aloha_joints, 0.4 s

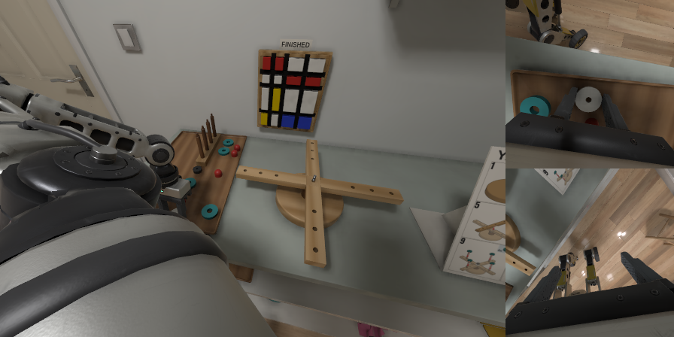R joints 115 50 -92 117 -68 98 -112, 363 -178 269, 0 0 -100, 0 -100 0, 110. L joints 56 122 -99 129 87 -57 39, 119 446 24, -15 -10 -98, -56 83 0, 46. Torso joints 391. Base. Head 49 41. Camera 95 64 472, 49 57 -66, 76 -65 0
[0.979, 2.121, -1.727, 2.256, 1.515, -0.998, 0.687, 0.42, 2.004, 0.864, -1.609, 2.034, -1.188, 1.703, -1.952, 1.00, 0.391, 0.000, 0.000, 0.000, 0.859, 0.721]

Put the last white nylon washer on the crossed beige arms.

[1.000, 2.095, -1.508, 2.316, 1.621, -1.180, 0.800, 0.38, 2.003, 0.864, -1.609, 2.032, -1.188, 1.703, -1.952, 1.00, 0.391, 0.000, 0.000, 0.000, 0.859, 0.721]
